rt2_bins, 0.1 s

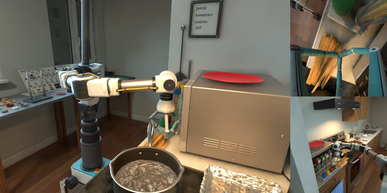R 692 -235 932, 0 0 -100, 100 -8 0, 3, tips 0 -9 163, 4 6 167, -5 6 166. Base. Camera 949 -994 1384, -41 86 -29, 90 44 2

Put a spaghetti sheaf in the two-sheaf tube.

0 122 130 141 132 123 123 255 128 128 128 128 128 128 128 128 128 128 128 128
